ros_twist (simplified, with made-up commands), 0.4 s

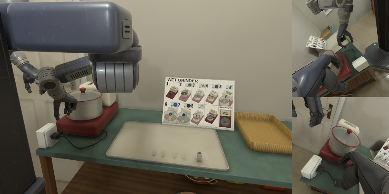R 349 151 178, 1 21 -98, 100 -8 0, 48, tips 15 15 124, 24 79 126, 6 78 125, -10 40 66, -22 39 60. L 433 342 253, 0 0 -100, -1 100 0, 53, tips 15 -13 124, 24 -81 126, 6 -81 125, -10 -41 66, -21 -39 60. Base. Camera -365 -366 542, 93 17 -32, 18 -98 1

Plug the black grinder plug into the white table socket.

right_twist: {linear: {x: -0.002, y: -0.009, z: 0.009}, angular: {x: 0.00, y: 0.00, z: 0.00}}
right_gripper: {position: 0.048}
right_thumb: {thumb_x: 0.000, thumb_y: 0.000, thumb_z: 0.000}
right_index: {index_x: 0.000, index_y: 0.000, index_z: 0.000}
right_middle: {middle_x: 0.000, middle_y: 0.000, middle_z: 0.000}
right_ring: {ring_x: 0.000, ring_y: 0.000, ring_z: 0.000}
right_little: {little_x: 0.000, little_y: 0.000, little_z: 0.000}
left_twist: {linear: {x: 0.000, y: 0.000, z: 0.000}, angular: {x: 0.00, y: 0.00, z: 0.00}}
left_gripper: {position: 0.054}
left_thumb: {thumb_x: 0.000, thumb_y: 0.000, thumb_z: 0.000}
left_index: {index_x: 0.000, index_y: 0.000, index_z: 0.000}
left_middle: {middle_x: 0.000, middle_y: 0.000, middle_z: 0.000}
left_ring: {ring_x: 0.000, ring_y: 0.000, ring_z: 0.000}
left_little: {little_x: 0.000, little_y: 0.000, little_z: 0.000}
cmd_vel: {linear: {x: 0.000, y: 0.000}, angular: {z: 0.000}}
